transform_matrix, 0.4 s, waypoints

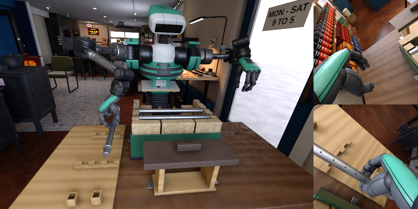R 506 -272 126, 0 25 -97, 3 -97 -25, 16, tips 15 32 124, 24 63 125, 7 63 125, -9 41 58, -21 41 53. L 456 325 287, 0 -1 -100, -100 -4 0, 38, tips 15 -20 124, 24 -73 125, 7 -73 125, -10 -40 66, -22 -39 60. Base. Camera 1072 -157 455, -92 12 -38, 11 99 4
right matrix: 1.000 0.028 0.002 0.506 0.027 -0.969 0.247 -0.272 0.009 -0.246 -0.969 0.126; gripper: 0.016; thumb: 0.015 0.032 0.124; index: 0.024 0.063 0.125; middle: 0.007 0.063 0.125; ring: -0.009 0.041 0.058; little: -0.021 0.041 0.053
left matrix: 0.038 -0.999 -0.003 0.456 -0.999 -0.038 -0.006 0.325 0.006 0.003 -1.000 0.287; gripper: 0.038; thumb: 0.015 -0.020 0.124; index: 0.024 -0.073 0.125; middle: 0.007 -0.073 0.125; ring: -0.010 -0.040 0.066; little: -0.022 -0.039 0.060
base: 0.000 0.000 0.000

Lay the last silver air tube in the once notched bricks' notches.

right matrix: 0.970 0.238 -0.052 0.480 0.243 -0.942 0.233 -0.239 0.006 -0.238 -0.971 0.206; gripper: 0.001; thumb: 0.017 0.050 0.118; index: 0.022 0.054 0.122; middle: 0.006 0.053 0.121; ring: -0.009 0.041 0.057; little: -0.021 0.042 0.051
left matrix: 0.031 -1.000 -0.001 0.456 -1.000 -0.031 -0.001 0.326 0.001 0.001 -1.000 0.286; little: -0.021 -0.039 0.060
base: 0.000 0.000 -0.001
